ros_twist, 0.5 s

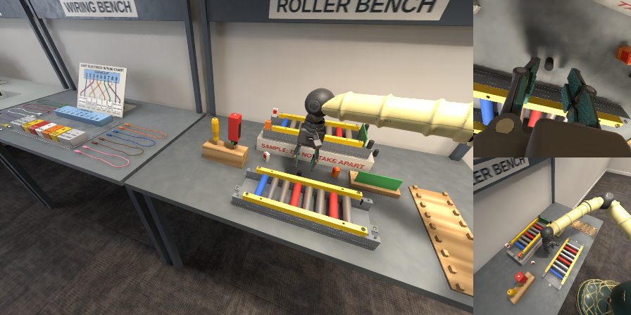R 753 -84 83, -1 -1 -100, -13 -99 1, 48. Base. Camera 134 21 540, 77 20 -61, 25 -97 0

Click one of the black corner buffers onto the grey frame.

twist: {linear: {x: 0.004, y: 0.013, z: -0.078}, angular: {x: 0.00, y: -0.02, z: 0.00}}
gripper: {position: 0.048}
cmd_vel: {linear: {x: 0.000, y: 0.000}, angular: {z: 0.000}}
